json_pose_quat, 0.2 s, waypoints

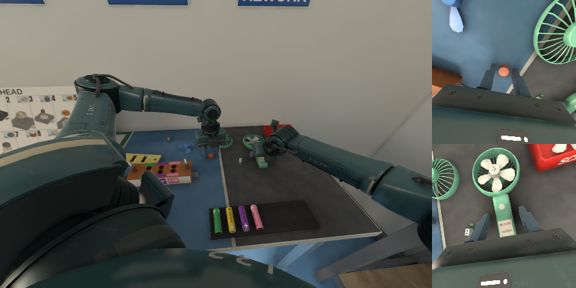R 547 220 22, 39 41 -82, 72 -69 0, 62. L 413 379 14, -1 1 -100, 86 -51 -1, 36. Base. Head 42 39. Camera 92 58 442, 57 52 -63, 67 -74 0
{"right": {"position": [0.547, 0.220, 0.022], "rotation": [0.117, -0.879, -0.374, -0.272], "gripper": 0.062}, "left": {"position": [0.413, 0.379, 0.014], "rotation": [0.004, -0.868, -0.496, 0.001], "gripper": 0.036}, "base": [0.000, 0.000, 0.000], "head": [0.740, 0.682]}

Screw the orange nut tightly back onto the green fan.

{"right": {"gripper": 0.022}, "left": {"gripper": 0.000}}
